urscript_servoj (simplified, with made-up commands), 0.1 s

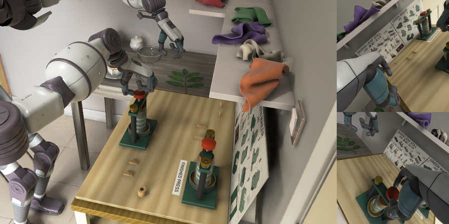R joints 104 38 -80 124 52 -78 60, 624 28 210, -1 1 -100, 89 45 0, 22, tips 21 30 135, 27 88 136, 8 56 87. L joints 121 77 -96 118 73 -54 28, 670 345 231, 1 -1 -100, -95 32 -1, 21, tips 25 -29 133, 25 -87 135, 9 -55 92. Torso joints 454. Base. Camera 936 -907 841, -16 80 -58, 97 24 6
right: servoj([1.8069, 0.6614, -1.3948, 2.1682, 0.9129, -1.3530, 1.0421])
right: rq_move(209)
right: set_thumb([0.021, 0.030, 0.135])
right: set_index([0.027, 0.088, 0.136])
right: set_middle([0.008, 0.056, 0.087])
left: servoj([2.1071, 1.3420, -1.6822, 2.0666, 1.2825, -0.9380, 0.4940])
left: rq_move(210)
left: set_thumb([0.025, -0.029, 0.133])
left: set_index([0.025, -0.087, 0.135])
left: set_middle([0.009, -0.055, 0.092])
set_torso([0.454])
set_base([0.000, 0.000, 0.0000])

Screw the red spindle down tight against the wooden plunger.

right: servoj([1.8068, 0.6571, -1.3966, 2.1657, 0.9106, -1.3545, 1.0436])
right: rq_move(204)
right: set_thumb([0.024, 0.027, 0.133])
right: set_index([0.025, 0.089, 0.135])
left: servoj([2.1069, 1.3424, -1.6822, 2.0656, 1.2837, -0.9371, 0.4924])
left: set_index([0.026, -0.087, 0.135])
left: set_middle([0.009, -0.055, 0.093])
set_base([0.000, 0.000, 0.0004])
